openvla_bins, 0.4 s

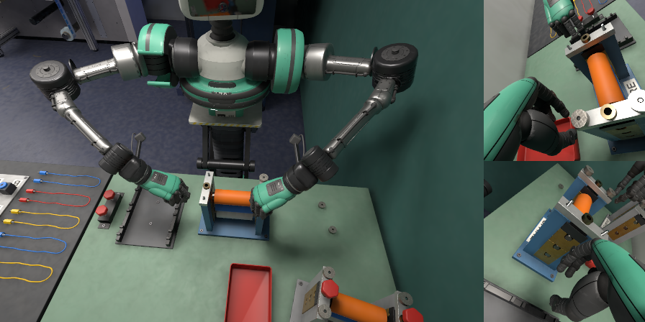R -212 111 776, -3 62 78, 100 8 -3, 34, tips 15 22 124, 24 71 125, 6 71 125, -10 40 66, -21 39 60. L 60 128 690, -2 62 78, 98 -12 12, 9, tips 15 -30 125, 15 -64 126, 7 -44 74, -10 -40 66, -21 -39 60. Base. Camera 849, 1 -62 -78

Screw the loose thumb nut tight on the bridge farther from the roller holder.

128 128 128 128 128 128 91 128 128 128 128 128 128 128 128 128 128 128 128 128 128 128 130 126 130 128 128 128 39 128 132 128 128 124 128 128 128 128 128 128 128 128 128 128 128 128 128
